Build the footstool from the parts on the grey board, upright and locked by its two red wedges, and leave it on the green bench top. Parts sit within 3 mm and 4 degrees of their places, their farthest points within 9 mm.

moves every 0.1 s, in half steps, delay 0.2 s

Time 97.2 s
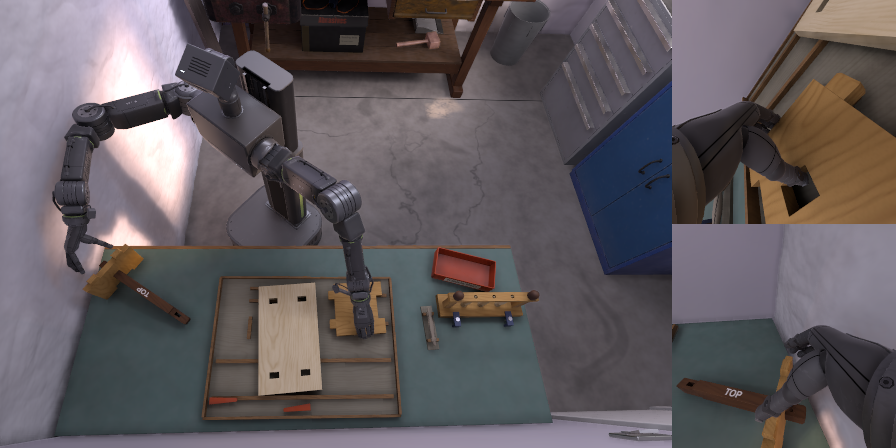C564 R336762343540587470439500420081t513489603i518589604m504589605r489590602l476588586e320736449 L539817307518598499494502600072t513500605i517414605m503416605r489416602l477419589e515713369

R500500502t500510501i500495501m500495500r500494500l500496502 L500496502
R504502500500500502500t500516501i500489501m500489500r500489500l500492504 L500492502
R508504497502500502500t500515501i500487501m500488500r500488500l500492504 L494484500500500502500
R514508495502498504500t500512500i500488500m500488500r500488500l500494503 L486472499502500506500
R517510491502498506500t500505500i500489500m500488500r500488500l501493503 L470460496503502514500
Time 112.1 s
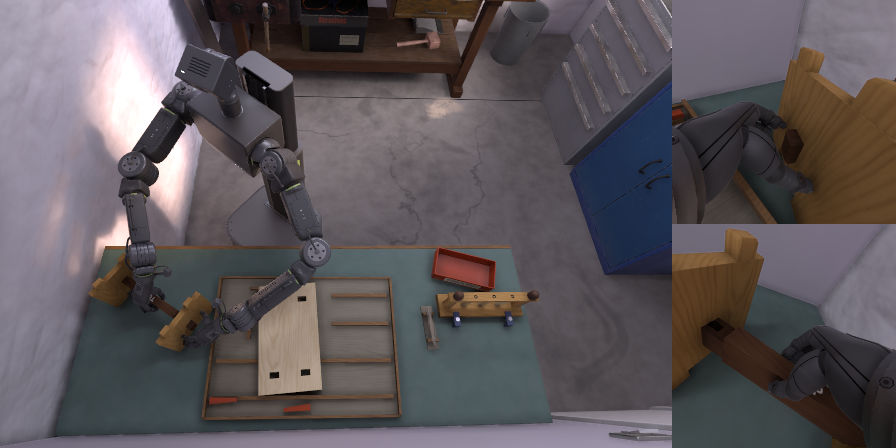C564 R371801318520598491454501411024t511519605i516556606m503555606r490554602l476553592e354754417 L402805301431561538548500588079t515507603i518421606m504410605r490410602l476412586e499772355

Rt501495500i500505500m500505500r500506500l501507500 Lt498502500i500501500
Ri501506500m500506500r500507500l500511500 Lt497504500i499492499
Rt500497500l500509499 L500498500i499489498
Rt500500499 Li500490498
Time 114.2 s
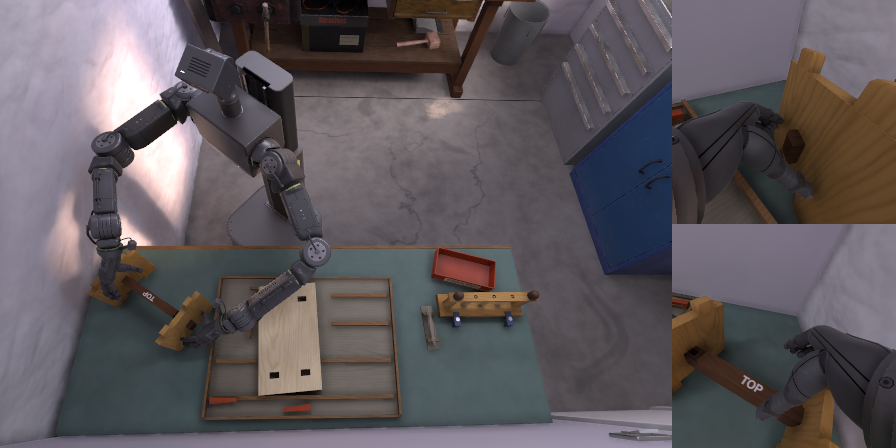C564 R356773328530594484452500412081t512490603i517587605m503590605r489590602l477587586e337743428 L402805301431561538548500588081t513511603i518411604m504410605r490410602l476412586e499772355

R397488568479506464500
R407530561477506462500e443562589
R426576548477506464500
R445610536479506466500
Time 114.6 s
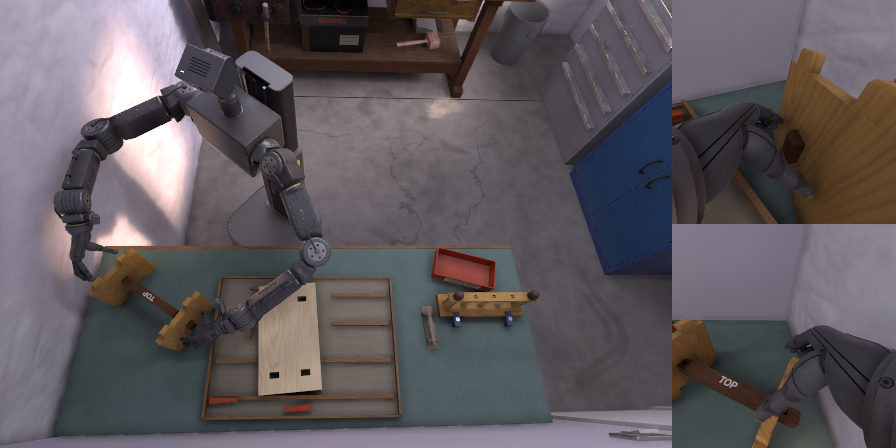C564 R339765339546585473449500414081t512489603i517587605m503590605r489590602l477587586e323746443 L402805301431561538548500588081t513511603i518411604m504410605r490410602l476412586e499772355

R468636523482506471500
R485644511484506475500
R496636504488504481500
R502618502491504485500e522570504
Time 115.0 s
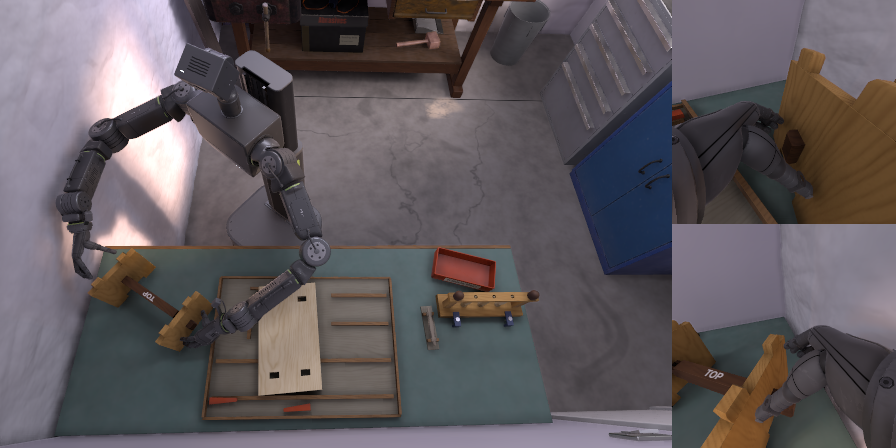C564 R330783344560570462447500416081t512489603i517587605m503590605r489590602l477587586e318761455 L402805301431561538548500588081t513511603i518411604m504410605r490410602l476412586e499772355

R504590500493502489500e520550498
R504564500495502492500
R502534500
R502514502
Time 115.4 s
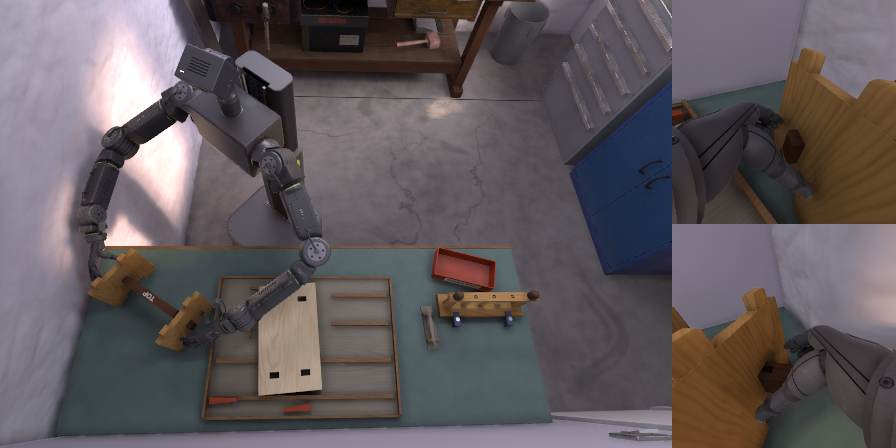C564 R331802344565562457445500416081t512489603i517587605m503590605r489590602l477587586e321774457 L402805301431561538548500588081t513511603i518411604m504410605r490410602l476412586e499772355

hold
hold
hold
hold
hold
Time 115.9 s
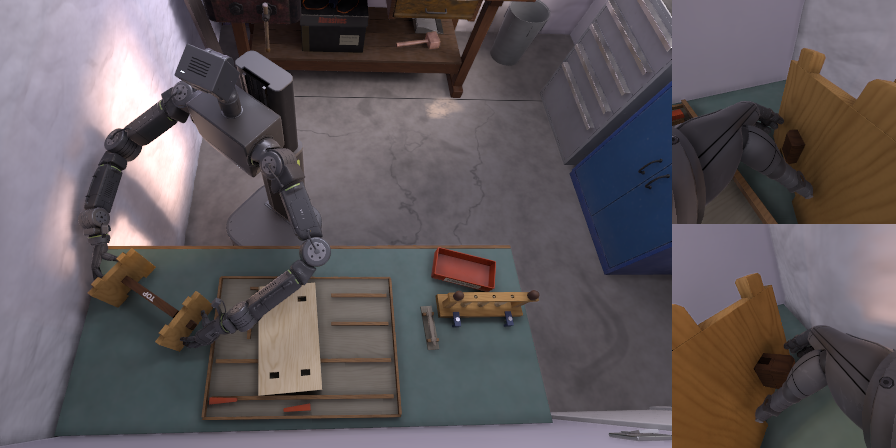C564 R331805344566562457445500417081t512489603i517587605m503590605r489590602l477587586e322776457 L402805301431561538548500588081t513511603i518411604m504410605r490410602l476412586e499772355

hold
R502498502
hold
hold
R500498502
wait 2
R504498500
R510498497 L498500504
R519498492 L496500506
R527498490 L494500506
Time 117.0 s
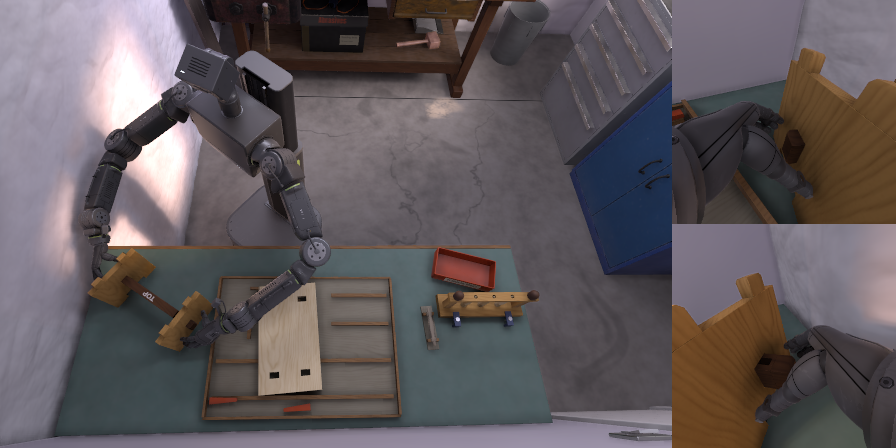C564 R331805343566562457445500417081t512489603i517587605m503590605r489590602l477587586e322776457 L402805301431561538548500588081t513511603i518411604m504410605r490410602l476412586e499772355

R533498485 L494498506
R533498483 L492498507
R535498483i501502499 L491498509
R535500483 L487500511
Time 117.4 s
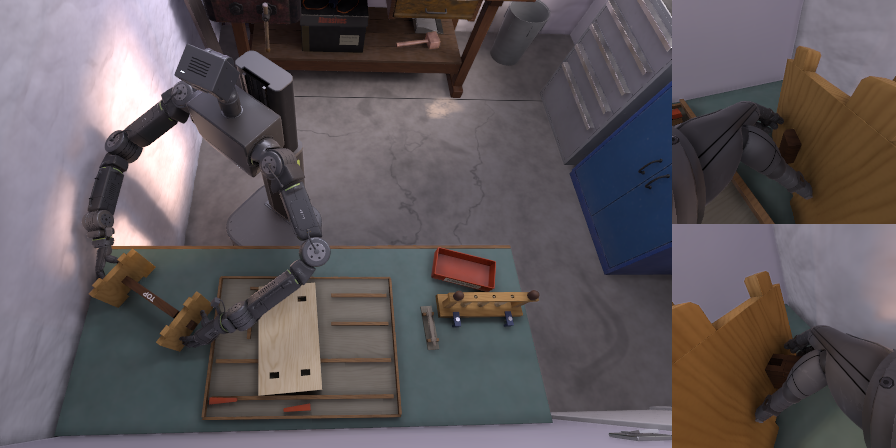C564 R335805341565562456445500417081t512489603i516588605m503590605r489590602l477587586e323776455 L401805301431562538548500588081t512511603i517411604m504410605r490410602l476412586e499772355

R533500485t504501500i503502499 L485500513
R525500488i503503499 L483500513t503500501i502500501
R521500492t505501501i504503499 L485500513
Rt506502501
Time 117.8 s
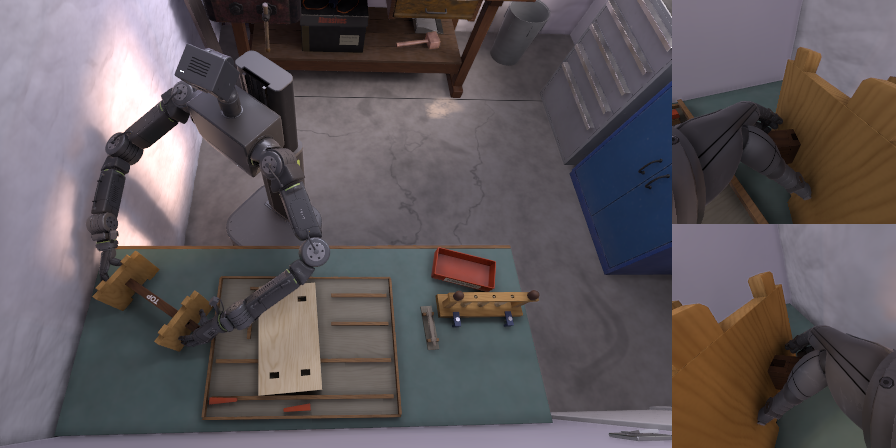C564 R339805338565562457445500417081t510488602i515588605m503590605r489590602l477587586e324776453 L400805302431562538548500588081t511511603i516410604m504410605r490410602l476412586e498772355

R508500499i505503499 L494500506t504500501i503501500
R500498504t506502501 L500500504t506499501
R491498511t507502501i504503499 L508500499
R485498515 L514500497t506498501i504500500
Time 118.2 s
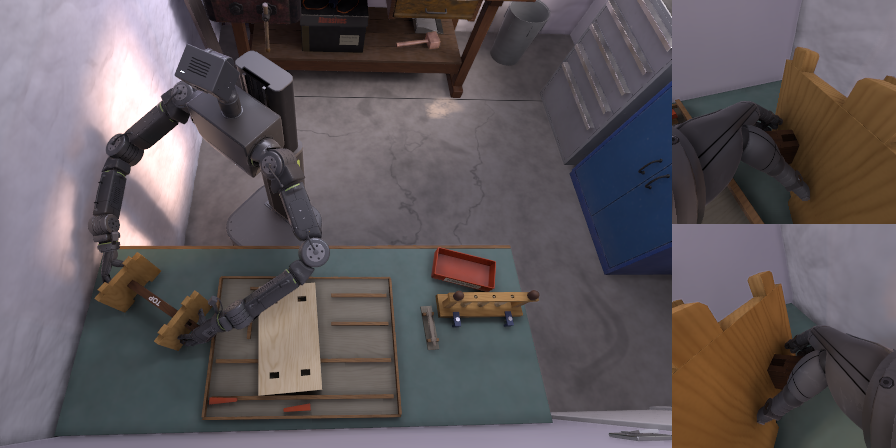C564 R341805338566562457445500417081t511489603i517588604m503590605r489590602l477587586e325776452 L399805302431562538548500588081t510511603i516411604m504410605r490410602l476412586e498772355

R483498515 L518498495t505499501i503499500
R485498513t499500500i499501499 L515498493t501500500i500497499
Rt497499500i498500500 Lt498500500i498497499
Rt496499500 Lt497500500i498498499
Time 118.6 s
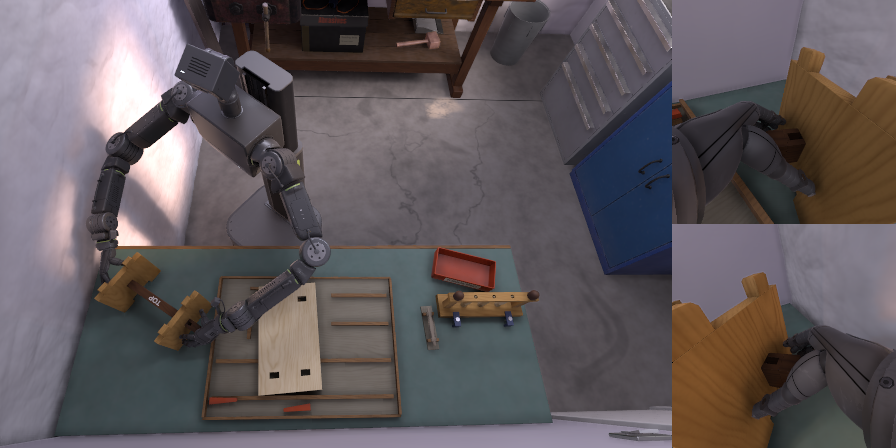C564 R338805339566562457445500417081t517490604i520589604m503590605r489590602l477587586e324776453 L402805301431561538548500588081t516510603i520414605m504410605r490410602l476412586e499773355

L502498502
R498498504i499501500
Lt499500500
hold
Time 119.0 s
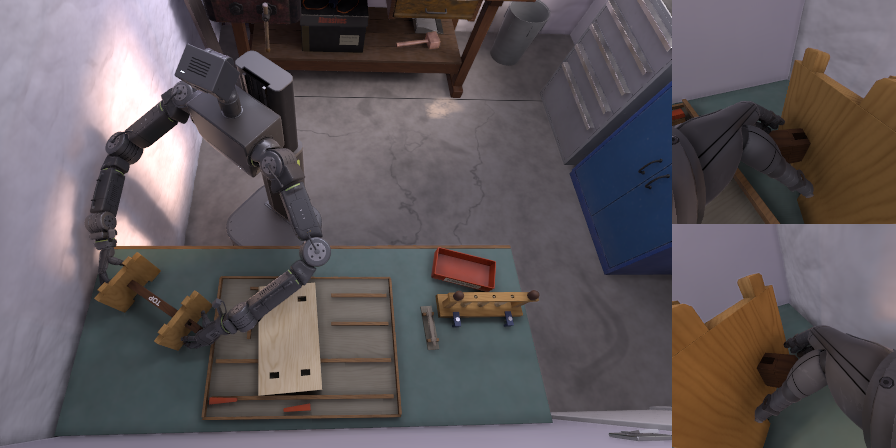C564 R337805340566562457445500417081t513489603i518589604m503590605r489590602l477587586e324776454 L402805300431561538548500588081t514510603i518413605m504410605r490410602l476412586e499773355

R498496504 L502498502
R496494504 L506496500
R491484509 L512488497t500495501i500504500m500506500r500505500l500504502
R485470511 L519474492t500489501i500510500m500511500r500511500l501508504
R481458514 L533460485500496500500t500489501m500512500r500512500l501508504
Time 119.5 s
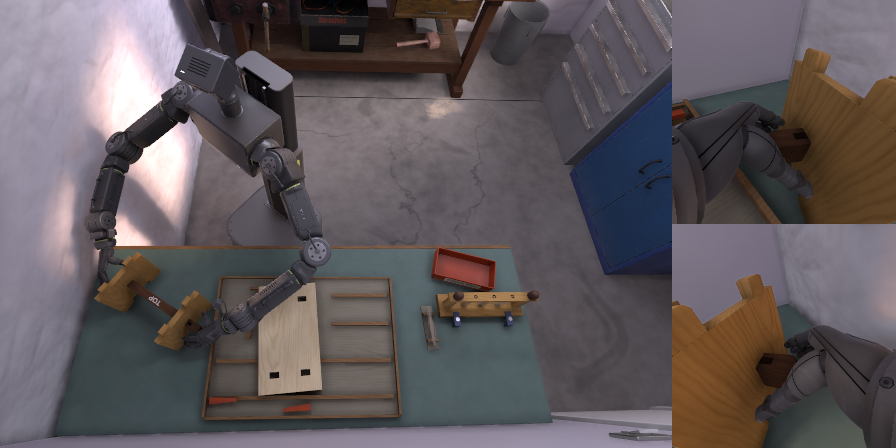C564 R337805340566562457445500417081t513490603i518589604m503590605r489590602l477587586e324776454 L403805300431561538548500588081t513510603i518414605m504410605r490410602l476412586e499773355

R481450514 L550450478502492500500t500488500i500506499m500512500r500511500l500507503
R485450511 L572448470504486500500t500489500i500507499m500512500r500512500l500509502
R491454509e488474503 L593448463508480499500t500488500i500511500m500512500r500512500l500510501
R494462506 L613456459510476499500t500488500i500511500m500512500r500512500l500512501
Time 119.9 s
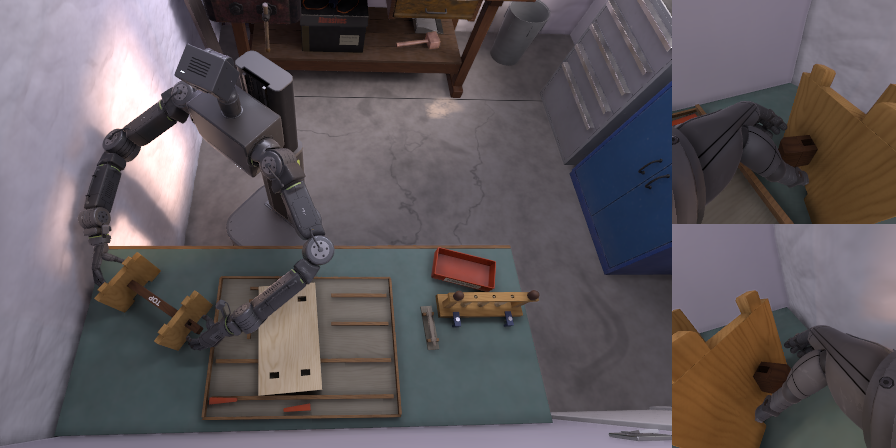C564 R334799342566562457445500417081t513490603i518589604m503590605r489590602l477587586e322774456 L408800298430561537547499589061t513498605i518424606m504423605r490423602l477421590e502770355

R496472506 L627466456512472499500t500489500i500512500m500512500r500512500l500513500
R498476504 L637474453514470497500t500491500i500506500m500505500r500505500l500505500
R500480504 L641480453514468495500t500497500i500506500m500505500r500505500l500504500
R500480502 L643484457513468493500t500497500l500503500
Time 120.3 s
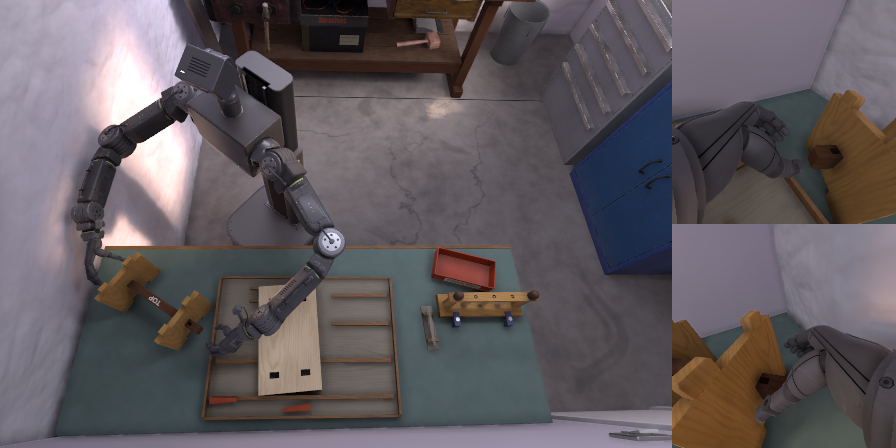C564 R333792342566562457445500417081t513490603i518589604m503590605r489590602l477587586e320770456 L425792290426560531535494594033t513484605i518437606m504439606r490438602l477436592e511762359

R500480502 L643488459513468489500t500495498i500505499m500503499
R500480502 L644494463513470487500t500498500i500501500m500501500
R500480502 L642498465513470485500
R500482502 L634500469511472485500
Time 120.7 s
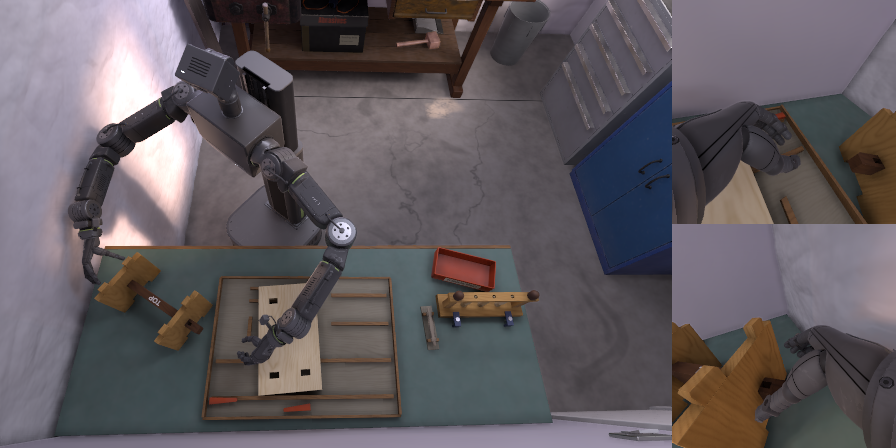C564 R333789342566562457445500417081t513490603i518589604m503590605r489590602l477587586e320769456 L449790282423560522516485598022t513478604i518444605m504443605r490443602l477441592e519754363

R500482504 L620502475509474483500
R500486504 L597502480507480485500
R500488504 L569504489505486488500
L544502495503490492500
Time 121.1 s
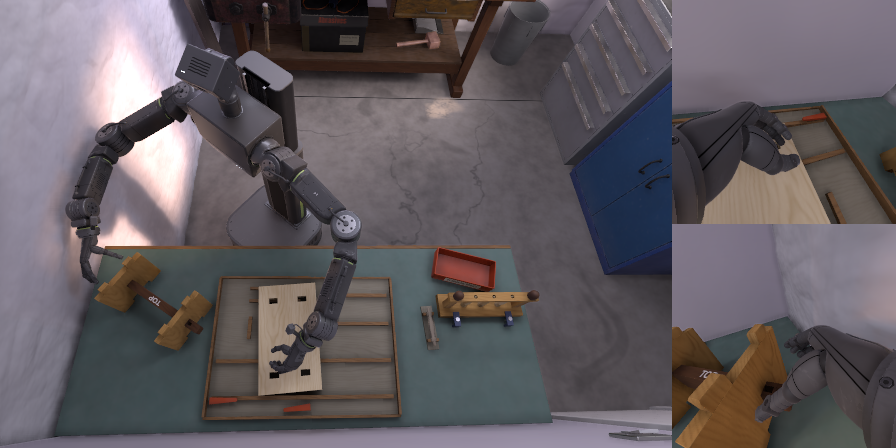C564 R333786342566562457445500417081t513490603i518589604m503590605r489590602l477587586e319767456 L473790276425565513498478598022t513478605i518443606m504444606r490443602l477441592e522748366

L522500498
hold
hold
hold
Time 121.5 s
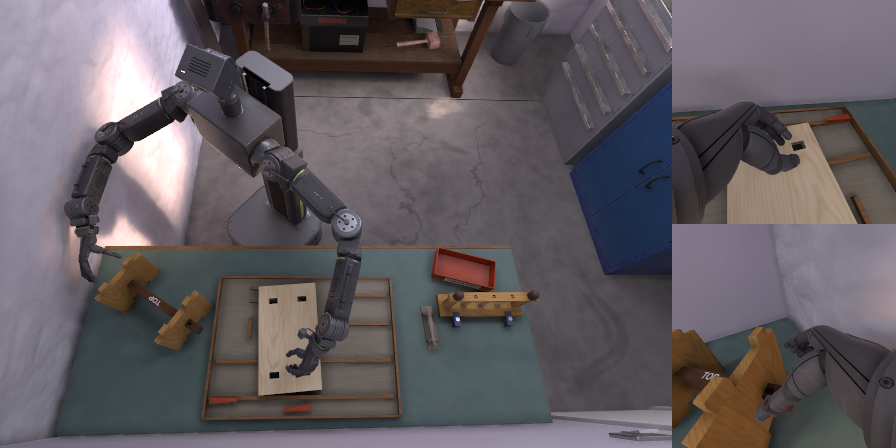C564 R333785342566562457445500417081t513490603i518589604m503590605r489590602l477587586e319767456 L482791273428569510490476597022t513478605i518443606m504444606r490443602l477441592e523747366

hold
Lt500503501i500495501m500503498r500501499
Lt499513502i498485502m500514488r500510494l501505499
Lt500524500i497477500m501518474r501520480l503517491
Lt500527498i495474497m501516466r502522464l505525476
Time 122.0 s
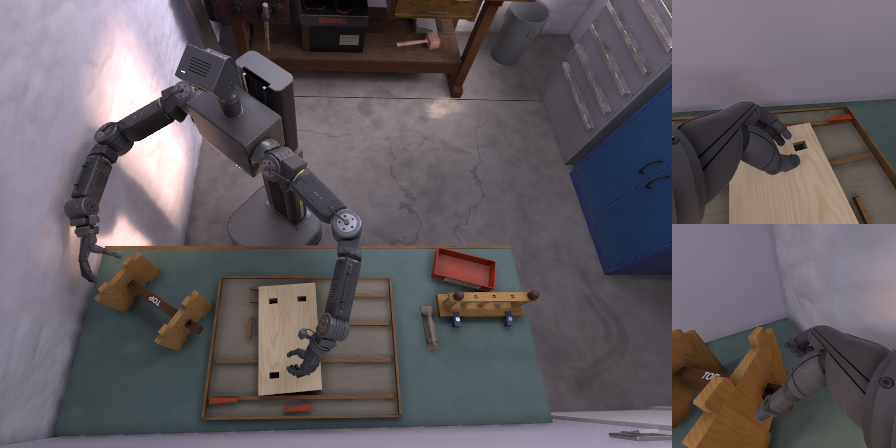C564 R333785342566562457445500417081t513490603i518589604m503590605r489590602l477587586e319767456 L482791273428569510490476596024t513480605i518440606m504446604r490444602l477442592e523747366

Lt501521497m501507473r502512461l504519467
Lm500500485r501503475l502509471
Lm500500493l500501482
Lm500500496r500499497
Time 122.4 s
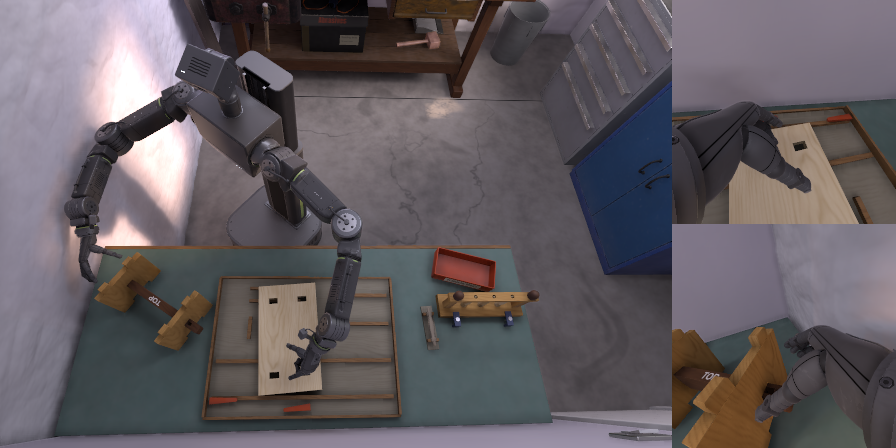C564 R333785342566562457445500417081t513490603i518589604m503590605r489590602l477587586e319767456 L482791273428569510490476596057t513508604i513412604m505464568r492467561l482468563e523747366

Ll500499497
B495504492
B487512479
R502496504 L502498506 B478521463
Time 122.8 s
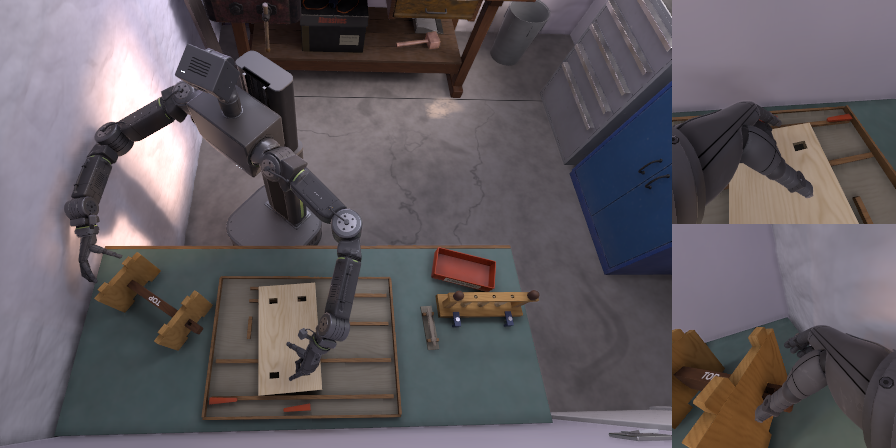C564 R333785343566562457445500417081t513490603i518589604m503590605r489590602l477587586e319767456 L482791273428569510490476596060t513510603i512412604m505464562r492466555l482467551e523747366

B470528451
B463535440
B459540431
B457543426
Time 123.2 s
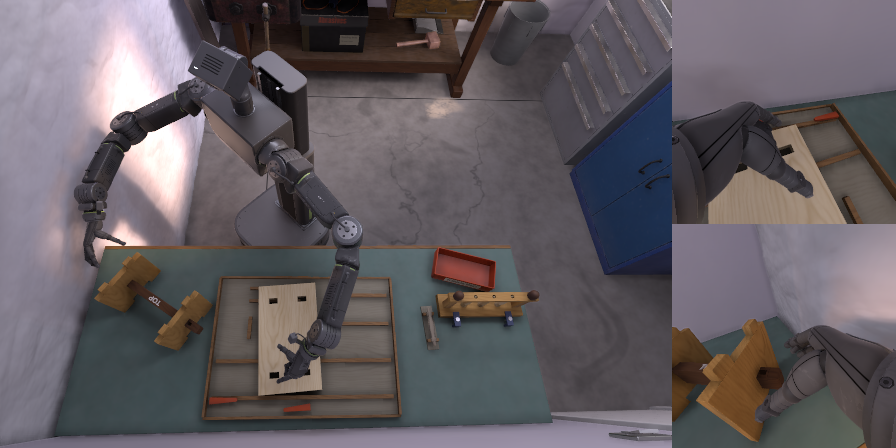C564 R332785357560562449436500424081t513490603i518589604m503590605r489590602l477587586e329767469 L473790271430569518501476597060t513510603i512412604m505464562r492466555l482467551e524747360

B457543425
B458542427
B460539432
B465534441
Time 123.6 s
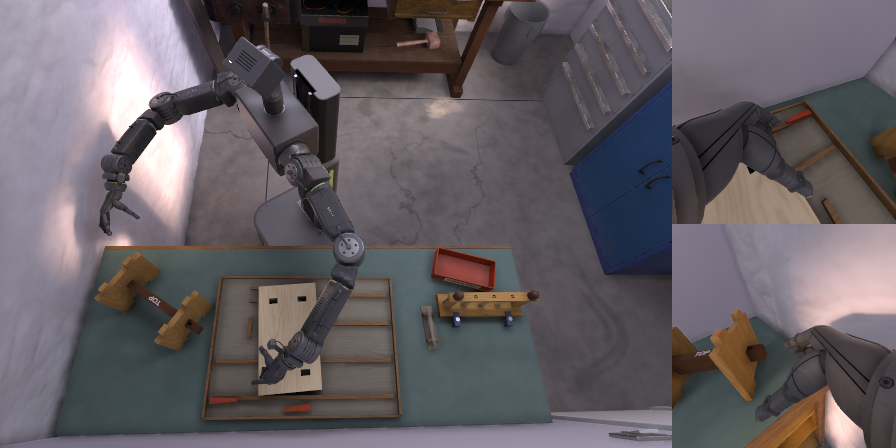C564 R337785384548562438421500439081t513490603i518589604m503590605r489590602l477587586e357767493 L456791270435569532522476595060t513510603i512412604m505464562r492466555l482467551e524747346

B472527453
B480519467
B489510482
hold
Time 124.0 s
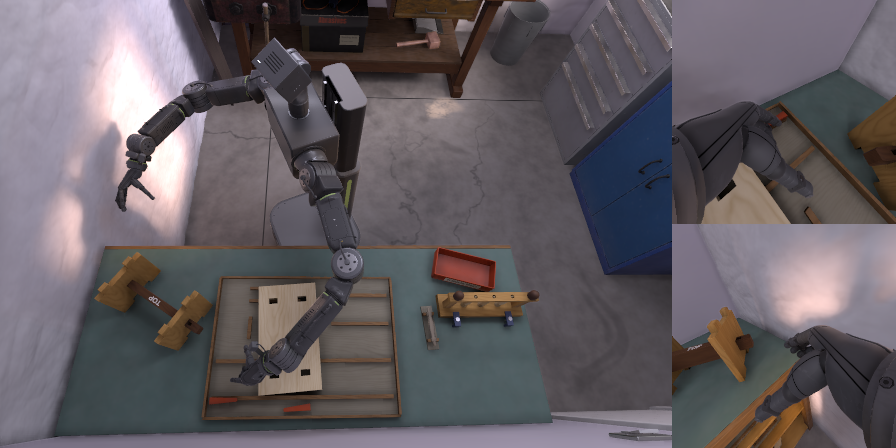C564 R344785403537562431412500453081t513490603i518589604m503590605r489590602l477587586e384767509 L444791271441569542537476590060t513510603i512412604m505464562r492466555l482467551e523747335

hold
hold
hold
hold
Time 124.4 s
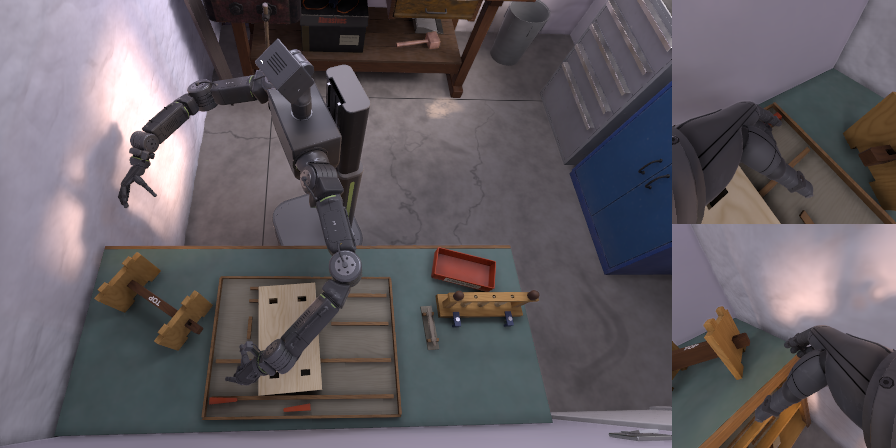C564 R344785405536562430411500454081t513490603i518589604m503590605r489590602l477587586e389767511 L441791272442569544538476589060t513510603i512412604m505464562r492466555l482467551e522747333

hold
hold
hold
hold
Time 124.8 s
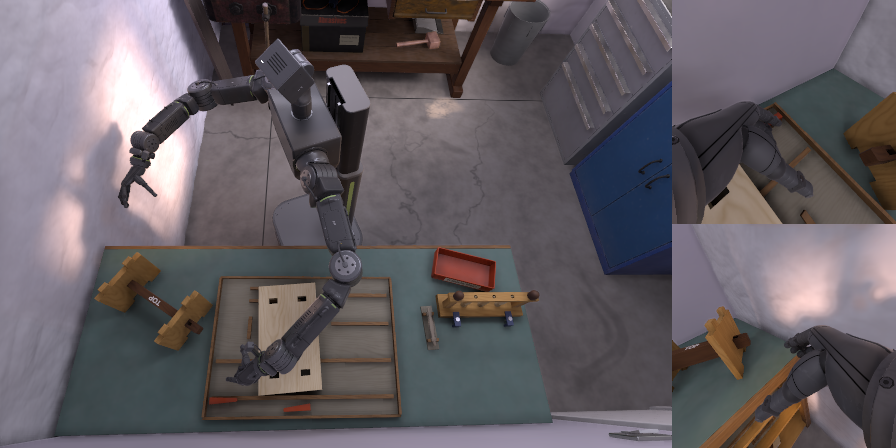C564 R345785405536562430411500454081t513490603i518589604m503590605r489590602l477587586e388767511 L442791272442569543538476589060t513510603i512412604m505464562r492466555l482467551e522747333

hold
L511500493496498496500t499493501i500502501
L523502482491496491500t499488501i500508501
L543508463485490485500t500485501i500511501
L562516449478484480500t500488500i500512500
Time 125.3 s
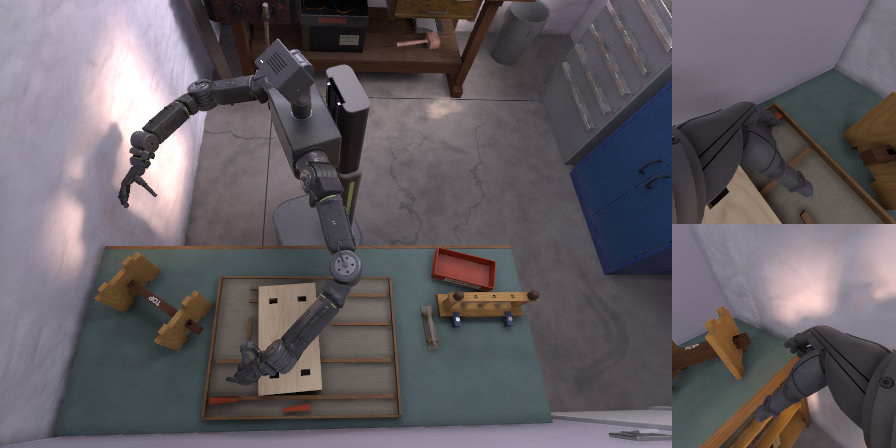C564 R345785405536562430411500454081t513490603i518589604m503590605r489590602l477587586e389767511 L442791271442569543538476589058t513509604i512412604m505464562r492466555l482467551e522747333

L585528435474478474500t500488500i500512500
L601538428473474468500t500487500i500513500
L613546427475472468500t500486500i500513500
L621554432477470468500i500512500
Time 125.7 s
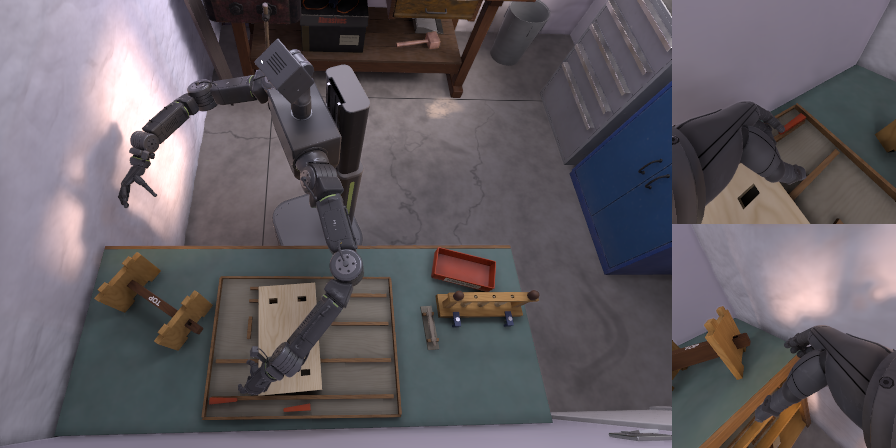C564 R345785405536562430411500454081t513490603i518589604m503590605r489590602l477587586e389767511 L451794263447579531528482594034t513492605i513427605m505464562r492466555l482467551e523746333

L626558440480468470500t500499500i500503500l500500499
L626560448482468471500t501491498i502512498m500500498r500500498l500500498
L619554457486470473500t500498500i500504500m500499500r499500500l500500499
L606548466488474477500t500493498i500508498
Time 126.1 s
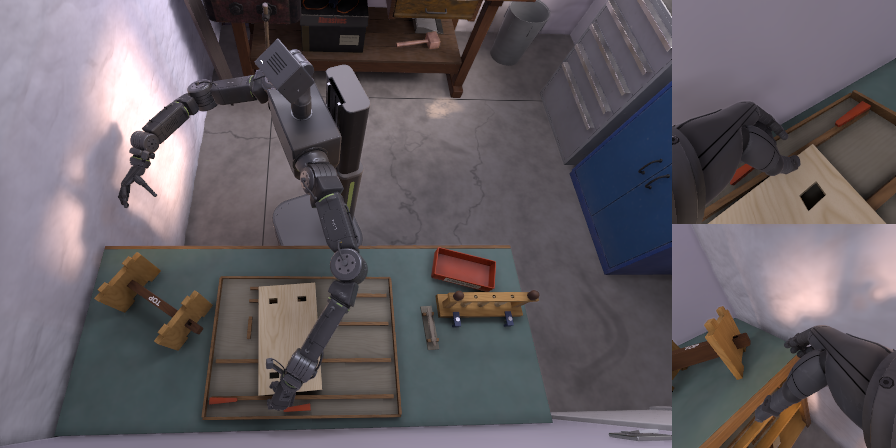C564 R345785405536562430411500454081t513490603i518589604m503590605r489590602l477587586e389767511 L471803250460591512510491599015t513480605i513440605m505464562r492466555l482467550e524744333

L581536478493480483500t500502501i499498501r500500501l500500501
L557524486493486489500m500500501
L534514495495492492500t500503501
L516504499498496496500
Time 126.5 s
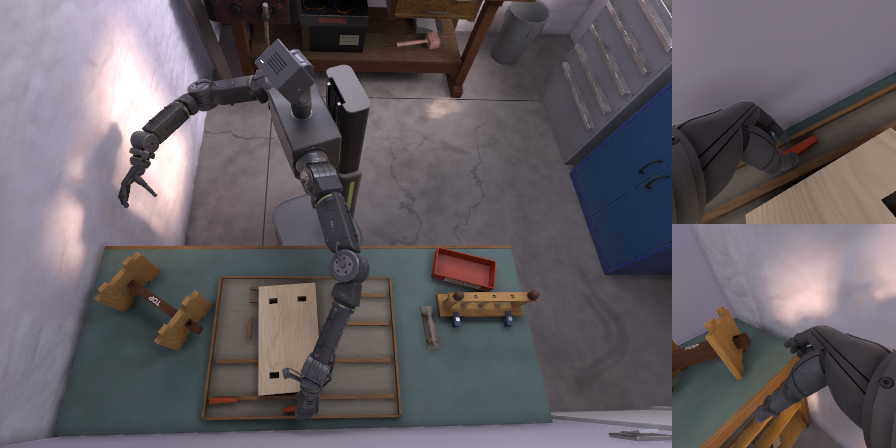C564 R345785405536562430411500454081t513490603i518589604m503590605r489590602l477587586e389767511 L489812243471596500493498600007t513475604i513447604m505463562r491466555l482467550e525746333

hold
hold
L502498504
hold
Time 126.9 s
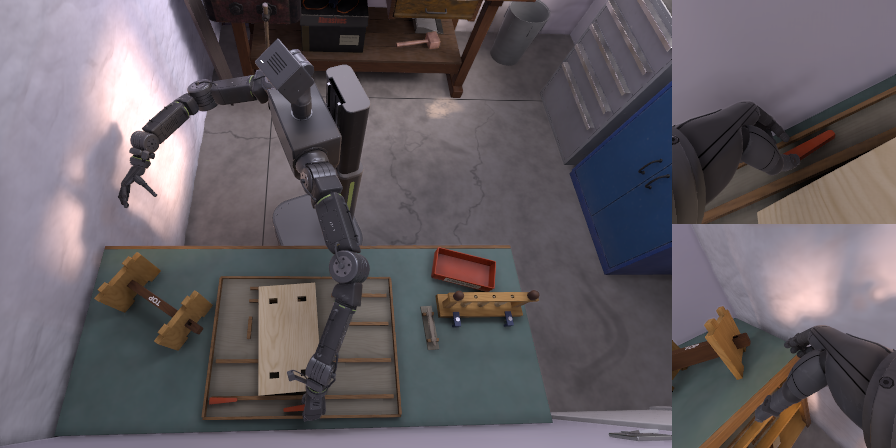C564 R345785405536562430411500454081t513490603i518589604m503590605r489590602l477587586e389767511 L493814241474597497490500599012t513478605i513444606m505463562r492466555l482467550e524746333

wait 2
L502500504
L502502504
L502508504
L502512504
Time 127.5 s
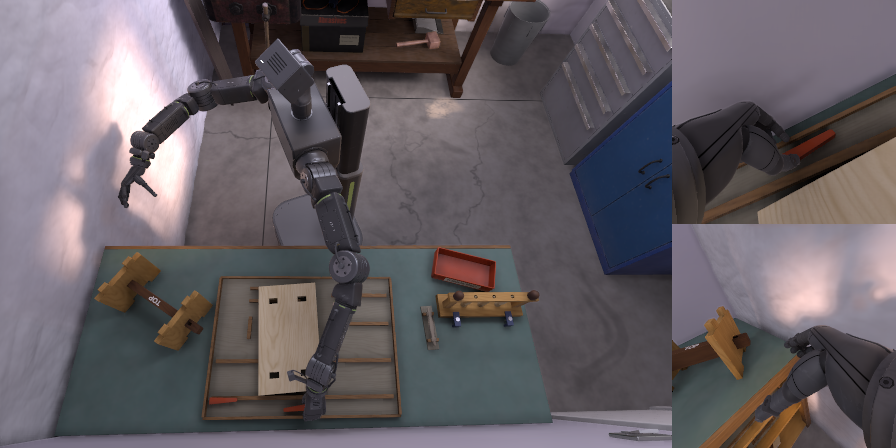C564 R345785405536562430411500454081t513490603i518589604m503590605r489590602l477587586e389767511 L493814241474597497490500599012t513478605i513444606m505463562r492466555l482467550e525746333

L502516504
L502516504
L502516502
L502516502
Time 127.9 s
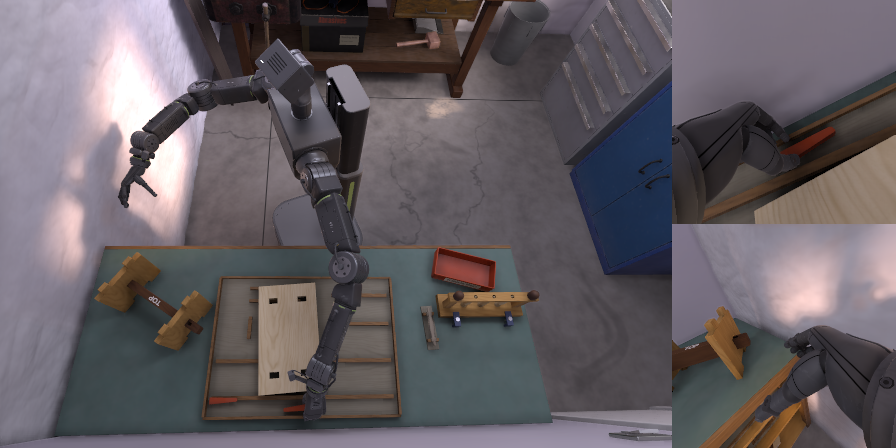C564 R345785405536562430411500454081t513490603i518589604m503590605r489590602l477587586e389767511 L494816242474597498490500599012t513478605i513444606m505463562r492466555l482467550e524748333

L502514502
L500510504
hold
Lt499503500
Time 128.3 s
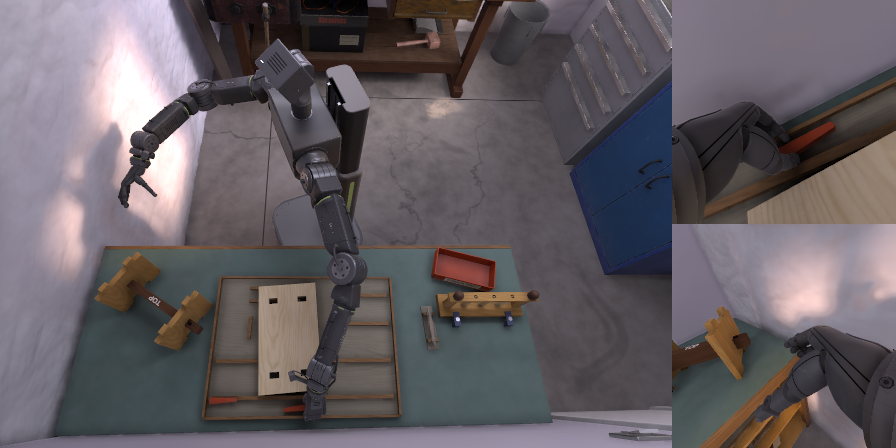C564 R345785405536562430411500454081t513490603i518589604m503590605r489590602l477587586e389767511 L494819241474597498490500599010t513476604i513444606m505463562r492466555l482467550e523750333

hold
Lt498504501
Lt498505501
Lt498506501i499499500
Lt499498501i500505500
Lt499497501
Lt500496500i501506500
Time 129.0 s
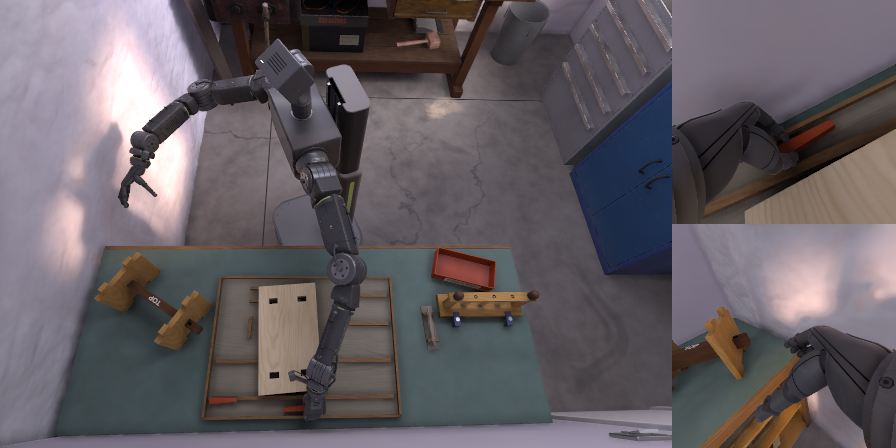C564 R345785405536562430411500454081t513490603i518589604m503590605r489590602l477587586e389767511 L494820241474597498490500599008t513475604i513444605m505463562r492466555l482467550e523751333

Lt500497499i500505499
Lt500492497i501509497m500500498r500500498l501500498
Lm500500497
Lt501488496i502511496r500500497
L502500502t501487496i502512496m500500497l500500498
Lt501486496i502513496r500500498
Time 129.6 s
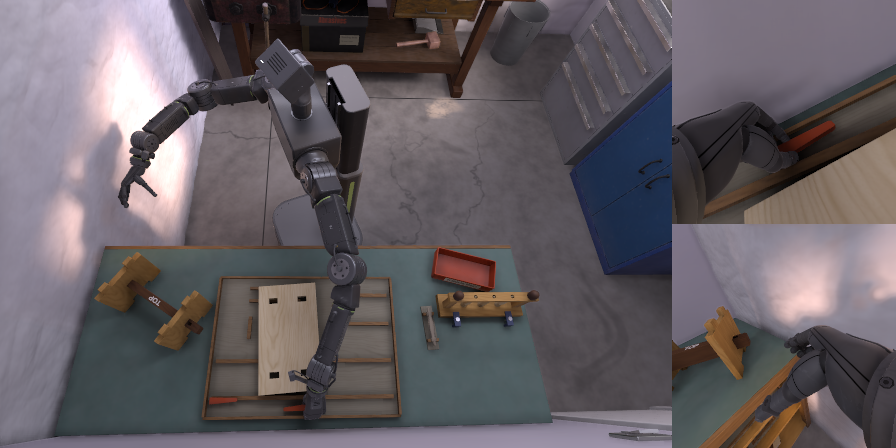C564 R345785405536562430411500454081t513490603i518589604m503590605r489590602l477587586e389767511 L494820242474597497490500599006t513474604i513448605m505463560r492466553l482467548e523751333

L502502502m500500497r500500498l500500498
Lr500500498l501499498
hold
Lm500500498r500500498l500500498
hold
